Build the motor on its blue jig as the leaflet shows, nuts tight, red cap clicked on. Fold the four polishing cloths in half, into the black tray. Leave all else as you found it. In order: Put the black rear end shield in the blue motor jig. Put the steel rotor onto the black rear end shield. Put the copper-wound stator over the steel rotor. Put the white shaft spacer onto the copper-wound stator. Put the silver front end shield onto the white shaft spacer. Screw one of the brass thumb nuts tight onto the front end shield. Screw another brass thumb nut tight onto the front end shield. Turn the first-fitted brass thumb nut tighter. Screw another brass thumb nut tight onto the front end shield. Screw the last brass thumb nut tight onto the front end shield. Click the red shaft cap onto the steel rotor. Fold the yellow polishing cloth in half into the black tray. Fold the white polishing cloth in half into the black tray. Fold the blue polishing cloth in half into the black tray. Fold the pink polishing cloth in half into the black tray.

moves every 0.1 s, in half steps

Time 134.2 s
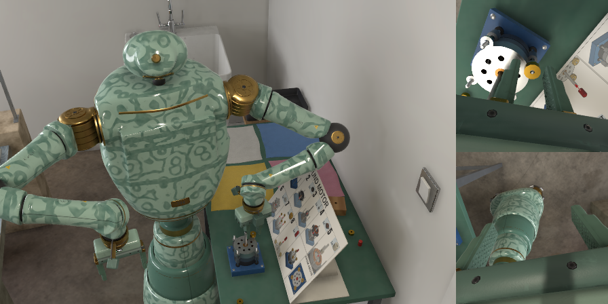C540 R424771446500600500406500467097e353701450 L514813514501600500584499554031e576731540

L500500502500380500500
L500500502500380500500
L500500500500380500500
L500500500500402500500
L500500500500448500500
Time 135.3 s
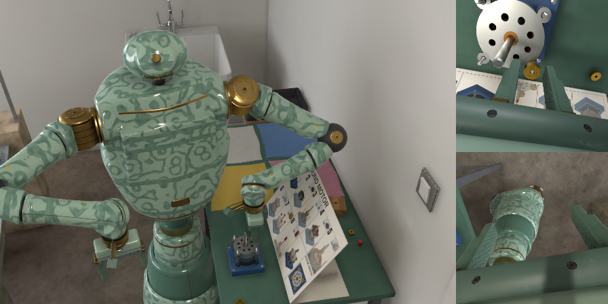C540 R424771446500600500406500467097e353701450 L514813514501600500487500599028e575735544

L500500500500500500497
hold
L500500500500500500497
hold
L500498502500500500497
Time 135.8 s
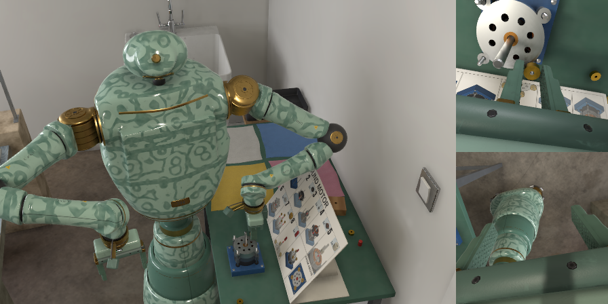C540 R424771446500600500406500467097e353701450 L514813514501600500487500599022e575735544

hold
L500498500500500500497
hold
L500500500500500500497
L500500500500500500497
L500500500500500500497
L500500500500500500497
L500500500500500500497
L500500500500500500497
L500500500500500500497
L500500500500500500497
L500500500500504500497
L500500500500530500497
L500500502500562500497
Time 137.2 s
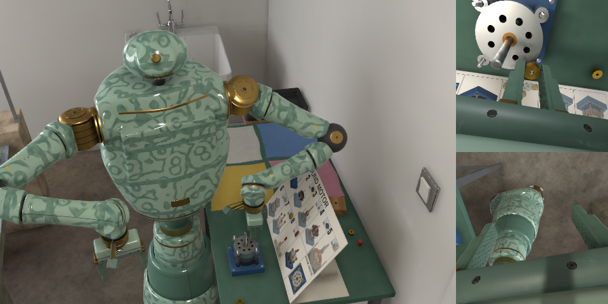C540 R424771446500600500406500467097e353701450 L514813514501600500496500600019e575734544

L500500500500578500497
L500500500500580500500
L500500500500580500500
L500500500498580500500
L500498500498580500500
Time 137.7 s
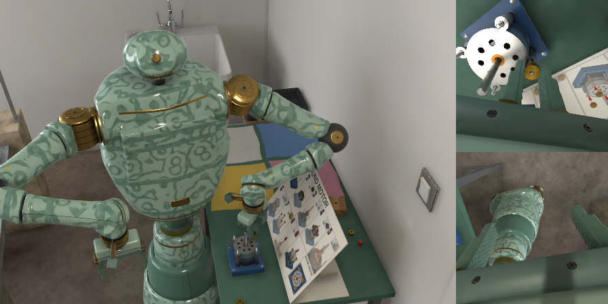C540 R424771446500600500406500467097e353701450 L514813514501600500564499577019e575733542

L500498500500578500500
L500498500500578500500
L500498500500580500500
L500498500500582500500
L500498500498580500500
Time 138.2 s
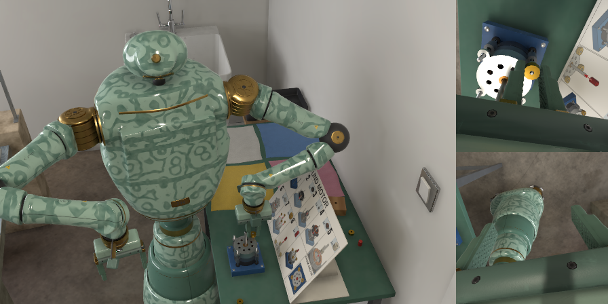C540 R424771446500600500406500467097e353701450 L515813514501600500599499513019e576731539

L500498500498580500500
L500498500500580500500
L500498500500580500500
L500500500500580500500
L500500500500580500500
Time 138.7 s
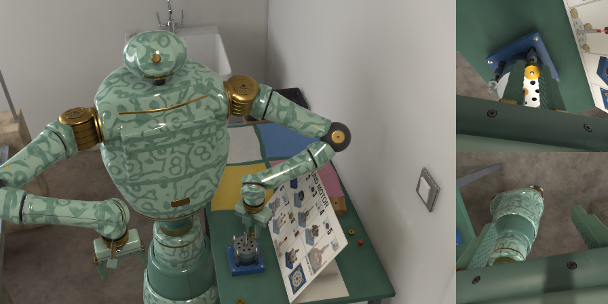C540 R424771446500600500406500467097e353701450 L515813514501600499581499442019e576728537

L500500500500580500500
L500498500498580500500
L500498502498580500500
L500498502500576500500
L500498502500552500500
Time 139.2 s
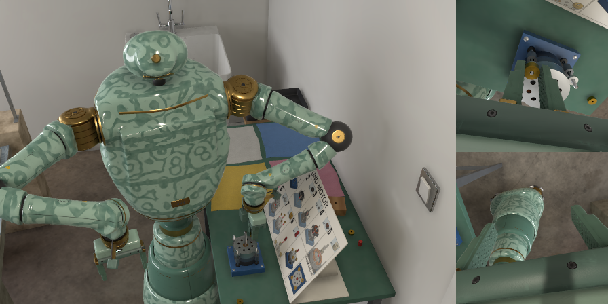C540 R424771446500600500406500467097e353701450 L515813514501600498521498402019e576725534

hold
hold
hold
L500500502500500500512
hold
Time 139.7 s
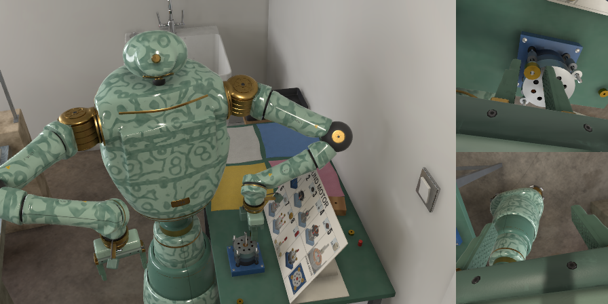C540 R424771446500600500406500467097e353701450 L515813514500600499512498401031e576725534

hold
hold
hold
L500498500500478500500
L500498498500430500500
L500500500500394500500
